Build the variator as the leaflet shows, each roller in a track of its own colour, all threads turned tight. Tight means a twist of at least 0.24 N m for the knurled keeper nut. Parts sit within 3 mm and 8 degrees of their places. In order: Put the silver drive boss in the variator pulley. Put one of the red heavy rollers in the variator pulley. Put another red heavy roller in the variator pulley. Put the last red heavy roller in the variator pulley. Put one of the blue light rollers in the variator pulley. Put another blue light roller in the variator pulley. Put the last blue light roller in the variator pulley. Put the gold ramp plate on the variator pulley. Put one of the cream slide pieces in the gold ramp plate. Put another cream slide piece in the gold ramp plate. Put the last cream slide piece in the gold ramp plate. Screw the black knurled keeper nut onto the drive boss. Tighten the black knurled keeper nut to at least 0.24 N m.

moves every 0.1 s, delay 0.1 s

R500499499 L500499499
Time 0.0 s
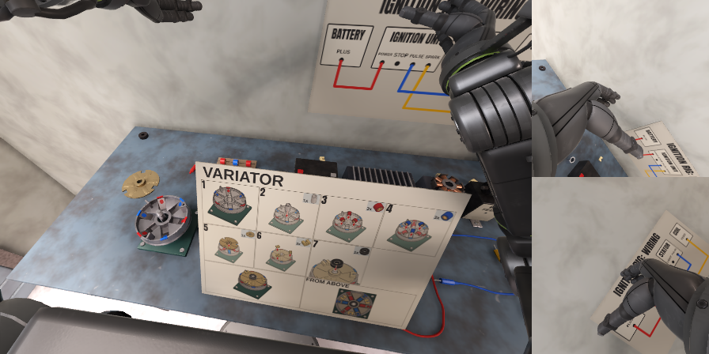C551 R561520347448483584585496552081t513490603i518589604m503590605r489590602l476588586e609583273 L482511340583514554555466424081t513510603i518411604m503411605r489410602l476412586e391521280

Lm500501500
Li498500500m500516499r500509501l500502501
Li497500500m500537488r500536496l502520506
Li496500500m501547468r502554473l505545497
L500500498i497500500m502536463r502545457l506552473
Lm502517472r502521461l504534460
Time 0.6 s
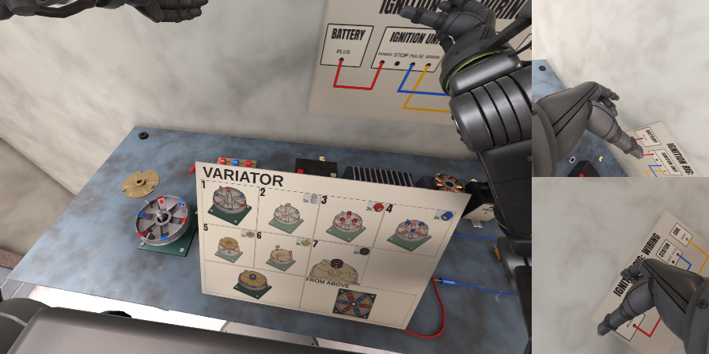C551 R561520347448483584585496552081t513490603i518589604m503590605r489590602l476588586e609583273 L482511340583514554555466424063t513510603i514411604m504459578r491463579l480456583e391521280

Li499500500m501504488
Lm500501494l500500487
Lm500500496r500500498l501500498
Lr500500498l500500498e500495496
Le500488490
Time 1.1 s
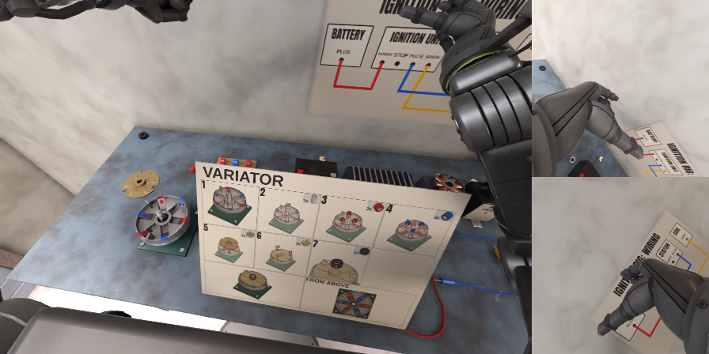C551 R561520347448483584585496552081t513490603i518589604m503590605r489590602l476588586e609583273 L482511340583514554555466424061t513511603i513411604m505463563r491467558l482468552e391521280

Lr500500498e500481483
Le501477480
Le502475477
Le503473476
L504504496497503500500t500495501i500505501
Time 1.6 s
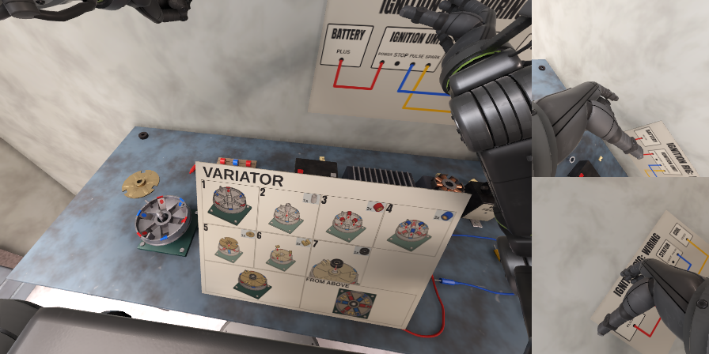C551 R561520347448483584585496552081t513490603i518589604m503590605r489590602l476588586e609583273 L482511340583514554555466424061t513511603i513411604m505463562r491467556l482468550e391512272

L513512491492508499500t500489501i500511501
L525522483485516496500t500488501i500511501e501506509
R500500499 L537532475478523493500t500487500i500512500
L544534467473529489500t500488500i500513500
L547530460470533485500t500492500i500507500
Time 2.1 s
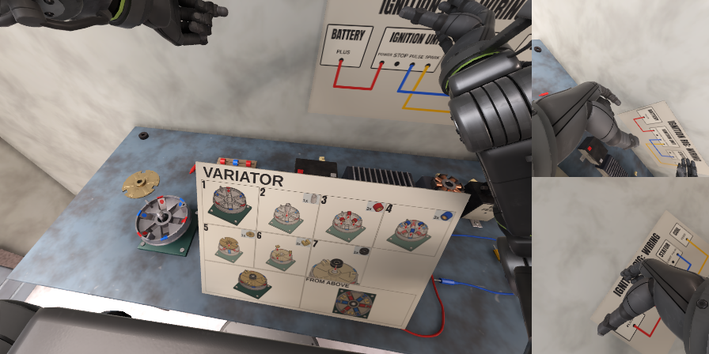C551 R561521347448483584585496552081t513490603i518589604m503590605r489590602l476588586e609583273 L492520333593517532536447423036t513494604i513428605m505463562r491467556l482468550e392512274

L546520455468533480500t500490500i500510500m500500499r500499499l501500499
L543509454467532475500t500499500i500502500m499500500l501500500
L537496457467529471500t500497500i500502500m500500501
L531485464467525468500t501491499i501511499m500500499l500500499
L524475473466520465500t500499500i499500500m501500500l500499500
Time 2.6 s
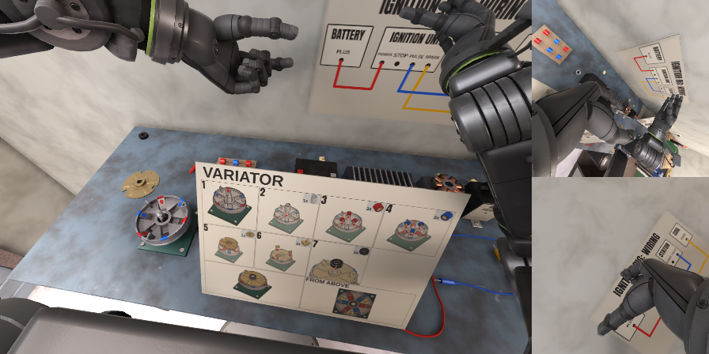C551 R561521347448483584585496552081t513490603i518589604m503590605r489590602l476588586e609583273 L509523315599489490485415450023t513486604i513437605m505463562r492466555l482468550e393520283

L518468484465514463500
L511464498464508463500t499504500i499494500m500500501r500500501l500500501
L505462512464503463500
L500466527462497464500
L495472540461492466500
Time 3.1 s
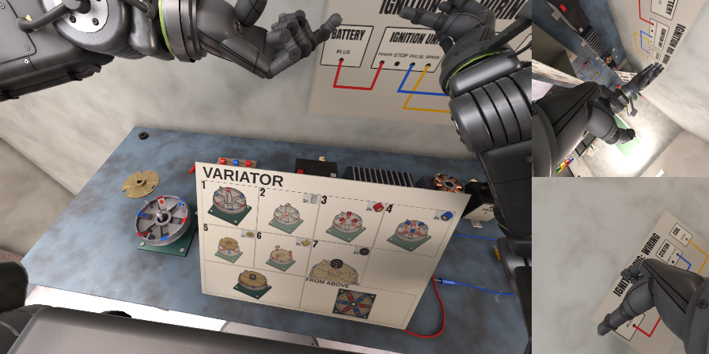C551 R561521347448483584585496552081t513490603i518589604m503590605r489590602l476588586e609583273 L514508315580440497440421494025t513487604i512435605m505463563r492466556l482467550e396534293

L491483551459487470500
L488495559458483475500
L486509564457480479500
L485522565458478484500e505497504
L485535562458478489500
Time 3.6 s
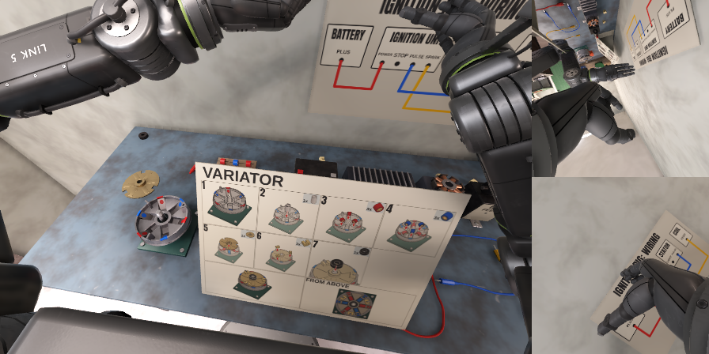C551 R561521347448483584585496552081t513490603i518589604m503590605r489590602l476588586e609583273 L509505337553428545417447514025t512487604i512435605m505463563r492466556l482467550e398539296

L485545557458479495500
L486554549459481499500
L487561541459483503500
L488567532459485506500
L490571523459487509500
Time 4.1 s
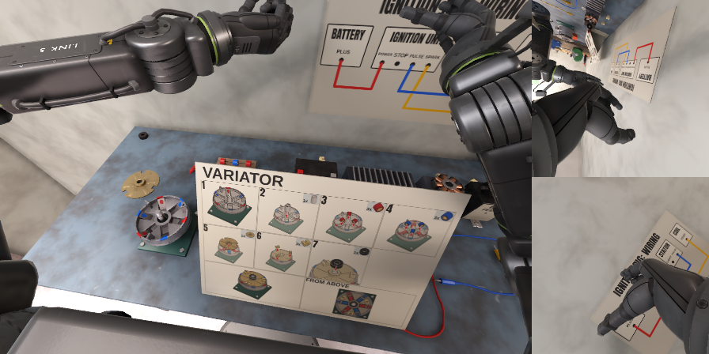C551 R561521347448483584585496552081t513490603i518589604m503590605r489590602l476588586e609583273 L503526359532463587410460517025t512487604i512435605m505463563r492466556l482467550e400534297

L491574514459490511500
L493575505459493513500
L493565498464496512500
L495547495473497509500
L496530493481499506500e523465495
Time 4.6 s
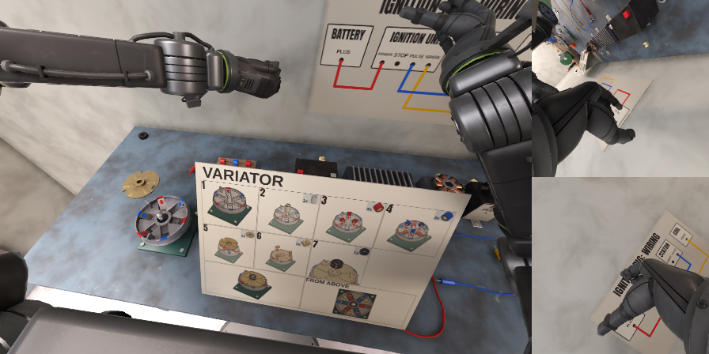C551 R561521347448483584585496552081t513490603i518589604m503590605r489590602l476588586e608583273 L500556364524517596414459529025t512487604i512435605m505463563r492466556l482467550e406520296

L497521493486500505500
L498518493488500504500
L499517493489500504500e522475496
L499517493490500504500e524476496
L499517493490501504500e525477496
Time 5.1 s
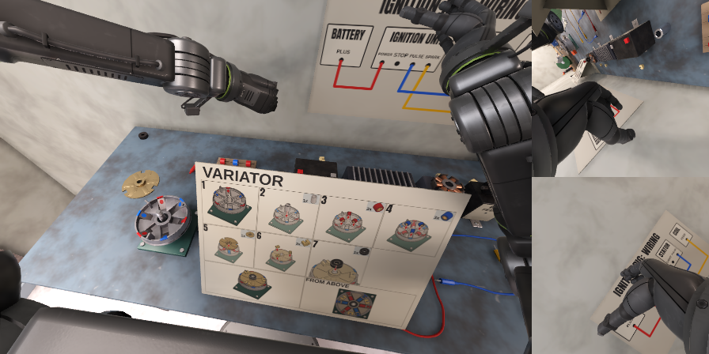C551 R561520347448483584585496552081t513490603i518589604m503590605r489590602l476588586e608583273 L499566361522537590416460537025t512487604i512435605m505463563r492466556l482467550e415507294

L499519491489501504500e515491502
L500529484481503506500e493526515
L500541474472506508500e481550525
L500549462463511509500
L500551454457515509500
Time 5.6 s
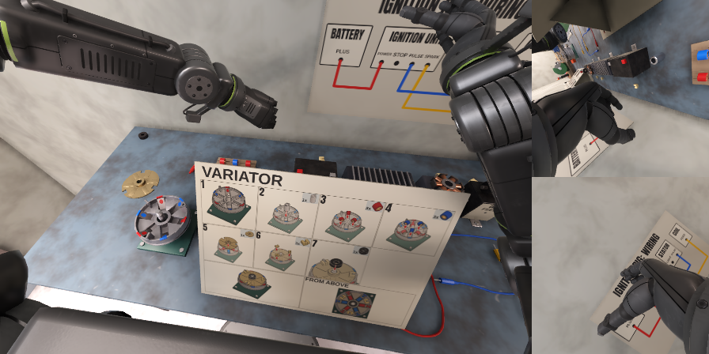C551 R561521347448483584585496552081t513490603i518589604m503590605r489590602l476588586e608583273 L499579355521562575422465551025t512487604i512435605m505463563r492466556l482467550e414515299

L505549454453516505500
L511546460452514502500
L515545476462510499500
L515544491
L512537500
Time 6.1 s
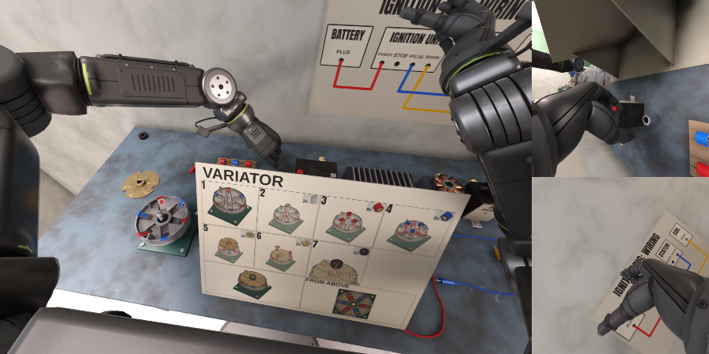C551 R561521347448483584585496552081t513490603i518589604m503590605r489590602l476588586e608583273 L503599341527592528433497574025t512487604i512435605m505463563r492466556l482467550e418537309

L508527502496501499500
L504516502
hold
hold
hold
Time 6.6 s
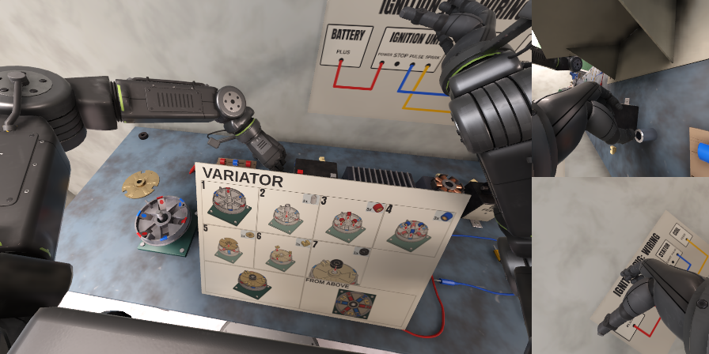C551 R561521347448483584585496552081t513490603i518589604m503590605r489590602l476588586e608584273 L506607341528593524434500575025t512487604i512435605m505463563r492466556l482467550e421543312

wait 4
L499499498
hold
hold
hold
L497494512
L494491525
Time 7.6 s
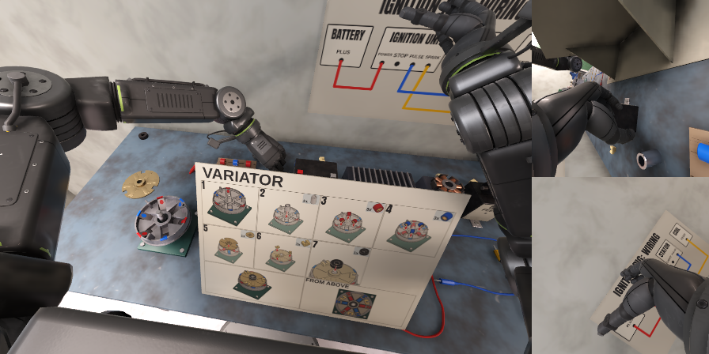C551 R561521347448483584585496552081t513490603i518589604m503590605r489590602l476588586e608584273 L505607341528593525434500575025t512487604i512435605m505463563r492466556l482467550e421543312

L493492536
L493496538
L496502530501499500500
L499506519
hold
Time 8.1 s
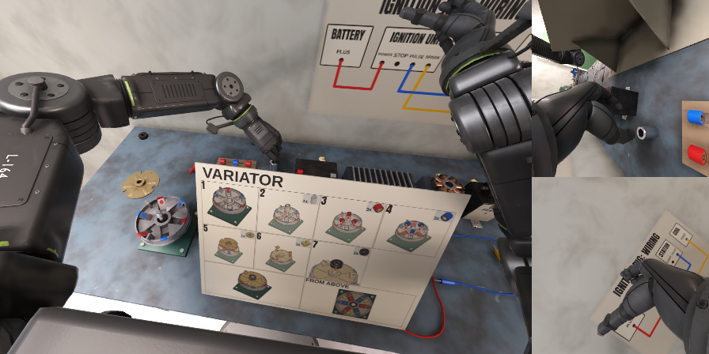C551 R561521347448483584585496552081t513490603i518589604m503590605r489590602l476588586e608584273 L503605353528593524434501575025t512487604i512435605m505463563r492466556l482467550e425545313

L500503503
hold
hold
L500500499
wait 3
L503512502
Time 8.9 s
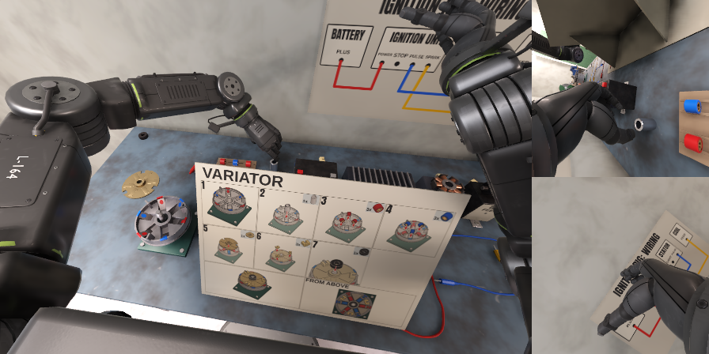C551 R561521347448483584585496552081t513490603i518589604m503590605r489590602l476588586e608584273 L503607356528593525433500575025t512487604i512435605m505463563r492466556l482467550e426547314

L506524505
L507530507500501500500
L507528506
L505521504
L504514502500500500500
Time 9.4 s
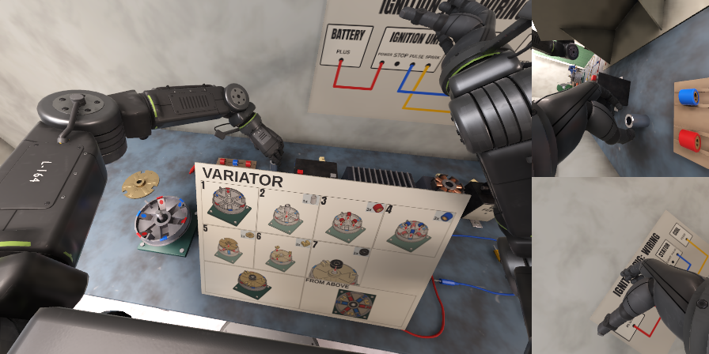C551 R561521347448483584585496552081t513490603i518589604m503590605r489590602l476588586e608584273 L506615358528593525434500575025t512487604i512435605m505463563r492466556l482467550e430552315

hold
L501503500
hold
hold
hold
L499500499t500497500i500503500
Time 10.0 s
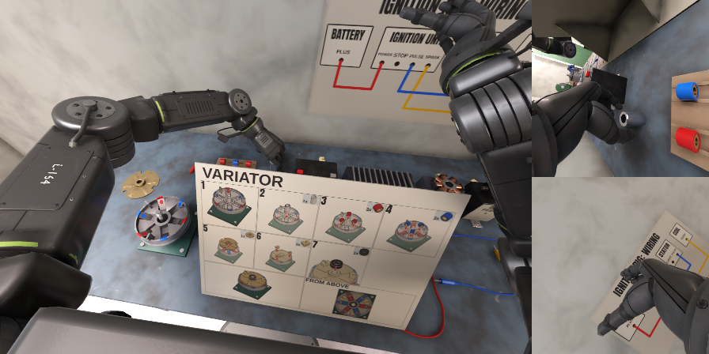C551 R561521347448483584585496552081t513490603i518589604m503590605r489590602l476588586e608584273 L507618359528593525434500575025t512487604i512435605m505463563r492466556l482467550e433555316

L499501499t500495500i500505500
Lt500495500
Lt500496500i500505500
Lt500496500i500504500
Li500504500
L499499499t500496500i500504500
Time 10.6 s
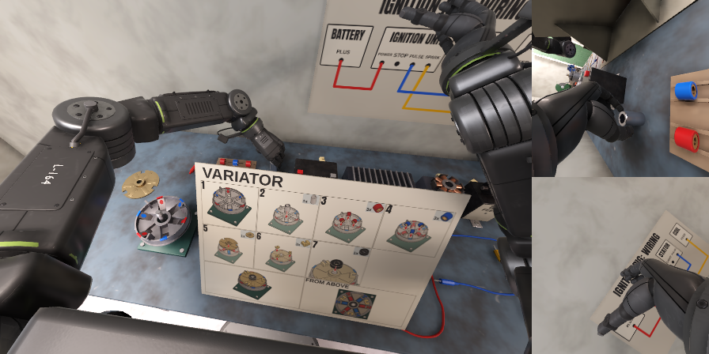C551 R561521347448483584585496552081t513490603i518589604m503590605r489590602l476588586e608584273 L506619359528593525434500575016t513481604i513441605m505463563r492466556l482467550e433556315

Lt500496500i500504500
Lt500496500i500504500
L499498499t500496500i500499500
L499490499t500495499i501506499m500500499r500500499l500500499e500493500
L500480499t501489497i502513496m500500497r500500497l500500498e498487499
L500472499t501484494i503519493l501500498e498483500
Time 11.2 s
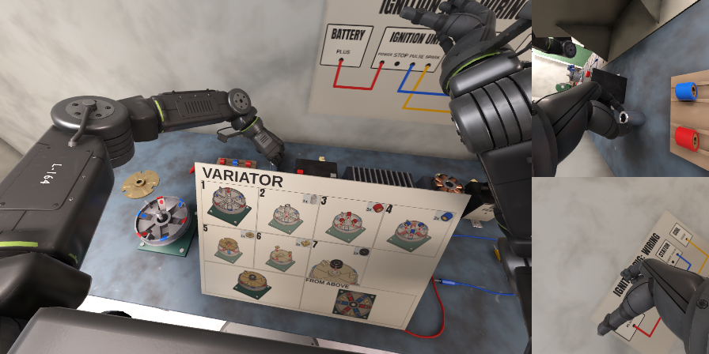C551 R561521347448483584585496552081t513490603i518589604m503590605r489590602l476588586e608583273 L506617359528593525434500575010t513476605i513444605m505463562r492466555l482467550e433555315

L500470499m500500497l501500498
L499477499t502482494i503518494m500500497r500500498l501499498
Li502516495r500500498
Lm500500497r500500498l500500498
hold
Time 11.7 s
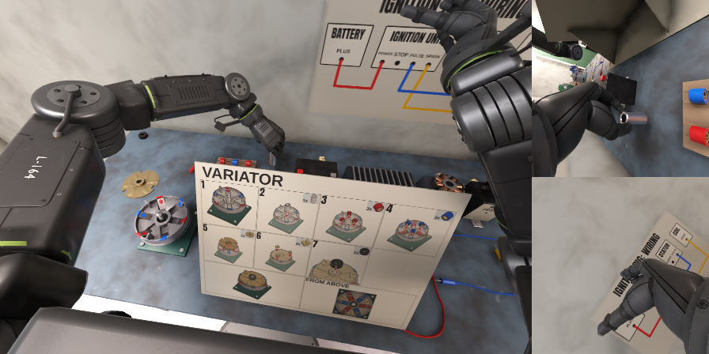C551 R561520347448483584585496552081t513490603i518589604m503590605r489590602l476588586e608583273 L506608359528593525434500575009t513476604i513446605m505463557r492466552l482467547e431549315

Li503517494m500500497r500500498l500500498
L500498498
hold
Lm500499498r500499498l500499498
hold
R499496499e500497500 L499496499e501497500
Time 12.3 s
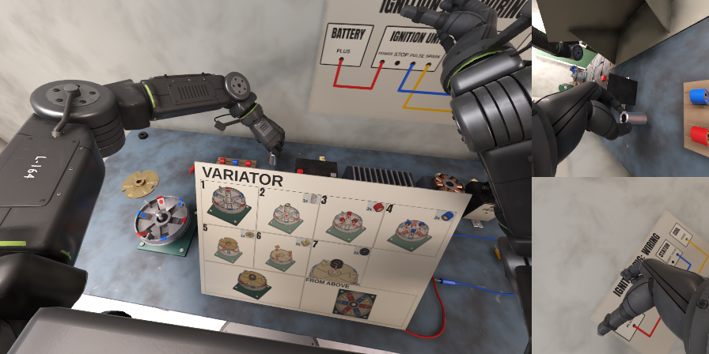C551 R561520347448483584585496552081t513490603i518589604m503590605r489590602l476588586e608583273 L506608359528593525434500575009t513476604i513446605m505463553r492466549l482466544e431549315

R499490498e500491500 L499490499e501491500
R499482498e499483500 L499482499r500499499l500499499e501483500
R499474498e499476501 L500474499e501476500
R499467498e499471503 L500467499e501471500
R499465499e499469504 L500466499e501470500
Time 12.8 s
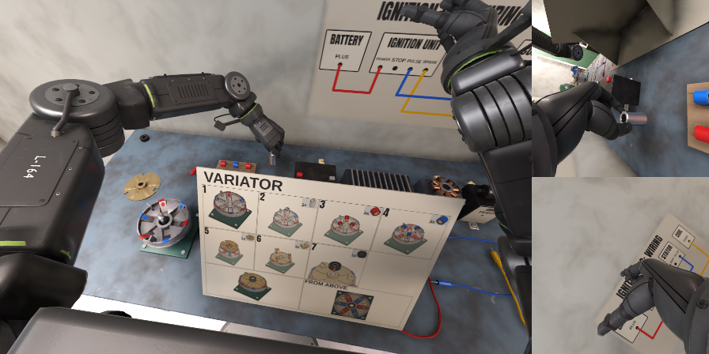C551 R561520346448483584585496552081t513490603i518589604m503590605r489590602l476588586e608582273 L506608359528593525434500575009t513476604i513446605m505462553r492464547l482465542e431547315

R500467499e499470503 L499467499e501471500
R500470499e499472501 L499470499e500473500
R500471499e499472500 L499470498e501473500
R499471498e499472500 L500471498e501472500
R499471498e500472500 L500471498e501472500
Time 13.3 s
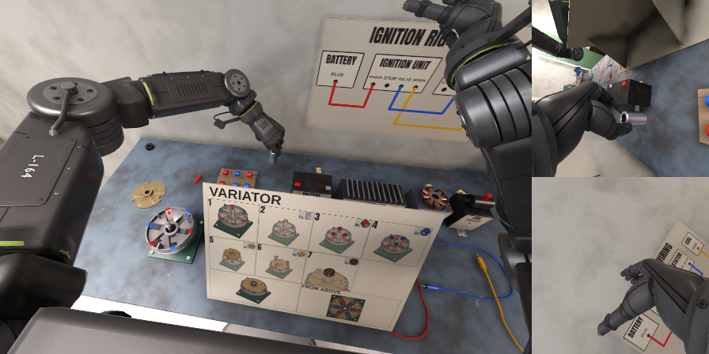C551 R561519347448483584585496552081t513490603i518589604m503590605r489590602l476588586e608581274 L506607359528593525434500575009t513476604i513446605m505462553r492464547l482465542e431547315

R499471498e499473500 L499471499e501473500
R499471499e500472500 L499470499e501472500
R499471499e499472500 L499471499e501472500
R499470499e500471500 L499470499e501471500
R500470498e500471500 L500470499e501472500
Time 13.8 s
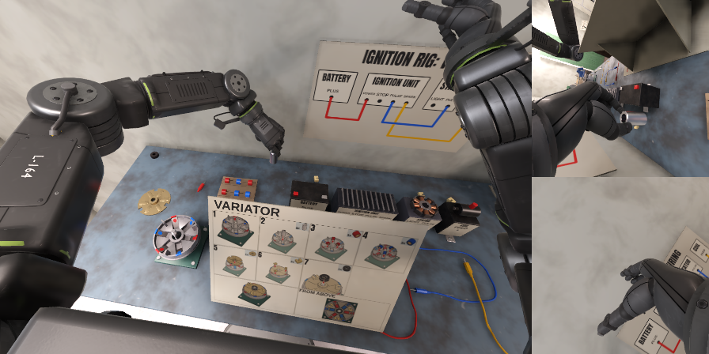C551 R560519346448483584585496552081t513490603i518589604m503590605r489590602l476588586e608581274 L506607359528593525434500575009t513476604i513446605m505462553r492464547l482465542e431547315

R500473498e500473499 L500473499e502474500
R499479498e500478496 L500479498e502478501
R499487499 L499487498
hold
hold
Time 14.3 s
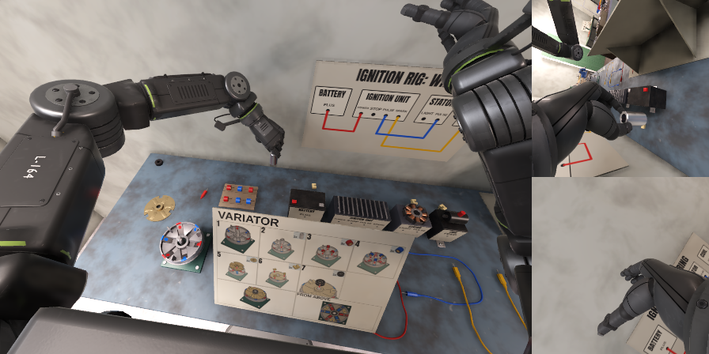C551 R561521346448483584585496552081t513490603i518589604m503590605r489590602l476588586e608584273 L506609359528593525434500575009t513476604i513446605m505462553r492464547l482465542e431549315

hold
hold
hold
hold
B500500503
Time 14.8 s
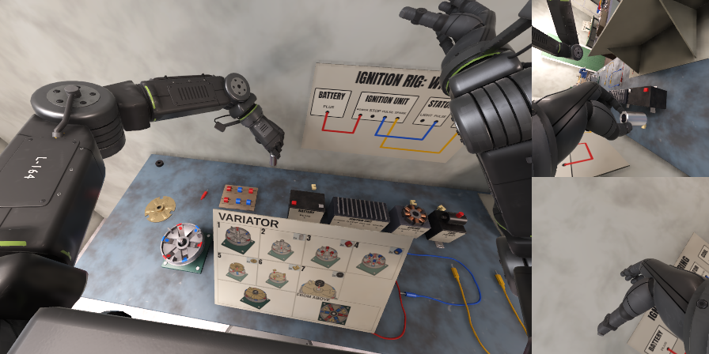C551 R561521347448483584585496552081t513490603i518589604m503590605r489590602l476588586e608584273 L506609359528593525434500575009t513476604i513446605m505462553r492464547l482465542e431549315

B500500515
B500500532
B500500548
B500500560
L498499499 B500500567
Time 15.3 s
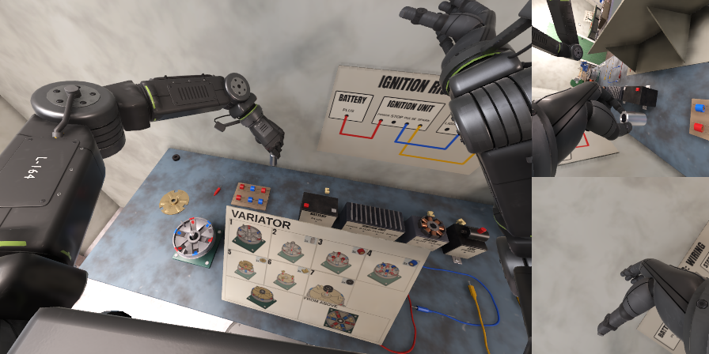C551 R560521347448483584585496552081t513490603i518589604m503590605r489590602l476588586e608584273 L506609359528593525434500575009t513476604i513446605m505462553r492464547l482465542e431549315

B500500567
B500500562
L500498498501500500500 B500500553
B500500539
B500500521
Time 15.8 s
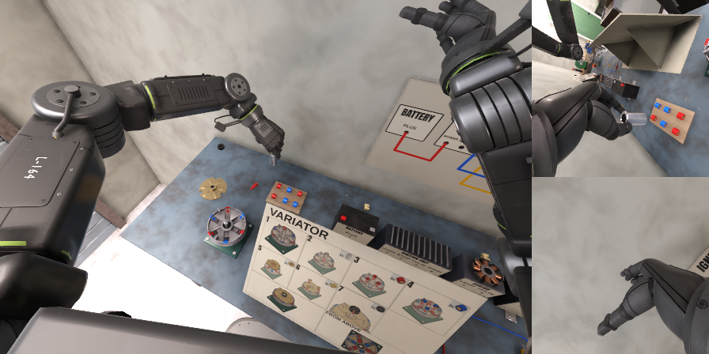C551 R561521346448483584585496552081t513490603i518589604m503590605r489590602l476588586e609584271 L506609359528593525434500575009t513476604i513446605m505462553r492464547l482465542e433549316

hold
Lt503483495
hold
hold
hold
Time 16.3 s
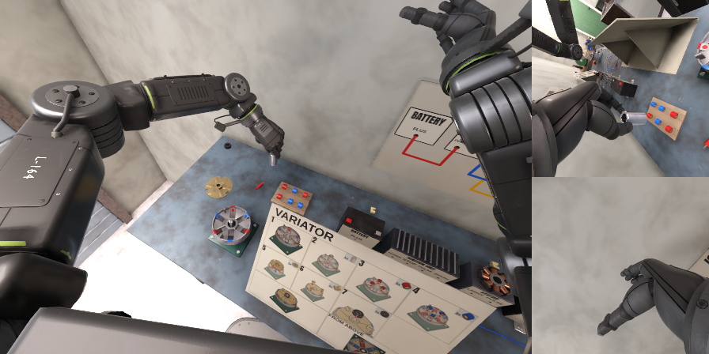C551 R560521347448483584585496552081t513490603i518589604m503590605r489590602l476588586e608584273 L506609359528593525434500575009t514476604i513446605m505462553r492464547l482465542e431549315

L497500497
L490502489500497500500
L481506478500494500500
L468510464500490500500
L457513453499488500500e441493475
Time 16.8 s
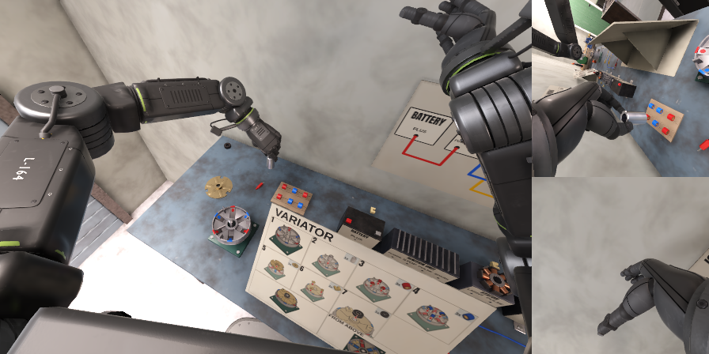C551 R560521346448483584585496552081t513490603i518589604m503590605r489590602l476588586e608584272 L502610354526593527430499571009t515476604i513446605m505462553r492464547l482465542e423548312

L451515446499486500500e437490468
L448517442499485500500e437493462
L449518442499485500500t500483495i502518494e442495459
L451520443499485499500e445499455
L459521451499487499500e455507459
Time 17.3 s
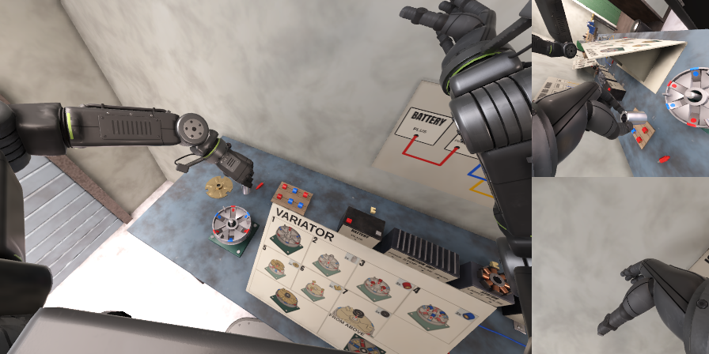C551 R561520347448483583585496552081t513490603i518589604m503590605r489590602l476588586e609584273 L482617333520593532417499556009t514476604i513446605m505462553r492464547l482465542e399545298

L468522460499490499500e466512466
L479520474
L488517485499497500500
L495511493
hold
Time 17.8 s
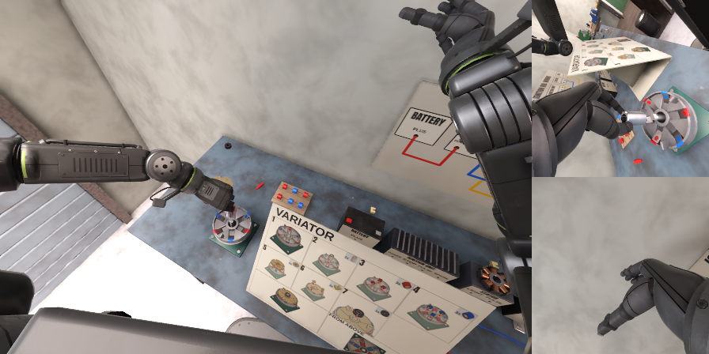C551 R561521347448483584585496552081t513490603i518589604m503590605r489590602l476588586e609584273 L474625323519593533412501548009t514476605i513446605m505462553r492464547l482465542e390549289

hold
hold
Lt499483494
hold
L501500499
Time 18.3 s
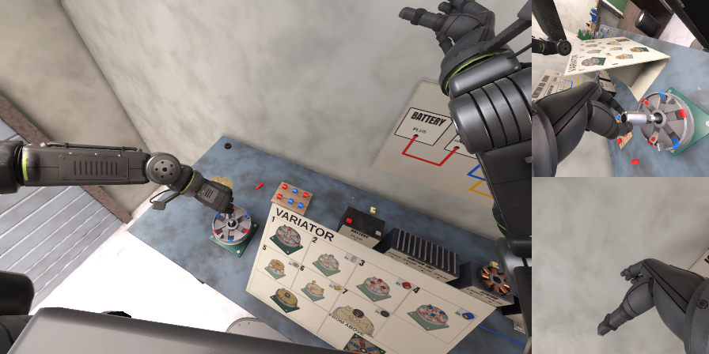C551 R561521347448483584585496552081t513490603i518589604m503590605r489590602l476588586e609584273 L474626323518593533412501548009t513476604i513446605m505462553r492464547l482465542e390550289

L502507498502500501500
L504515497503500501500e504510503
L504521497503500501500e505515505
L503523497e505516505
L501528498e507515507
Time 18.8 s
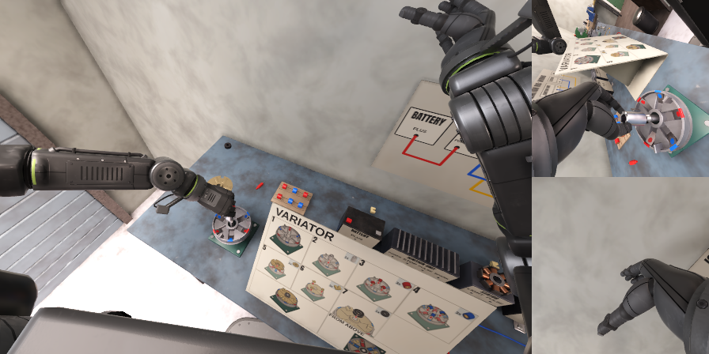C551 R561521347448483584585496552081t513490603i518589604m503590605r489590602l476588586e608584273 L474630323517592535412499548009t512476604i513446605m505462553r492464547l482465542e391552290

L500533499
L500535499
L500532499
L500525498
L500518498
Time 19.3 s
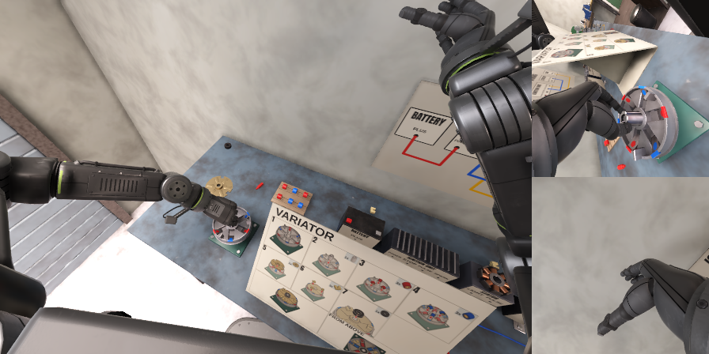C551 R561521347448483584585496552081t513490603i518589604m503590605r489590602l476588586e609584273 L475644322517592535412498548009t512476604i513446605m505462553r492464547l482465542e394560293

L500510499
hold
hold
hold
Lt501487496i502513495
Lt501495499i501505499
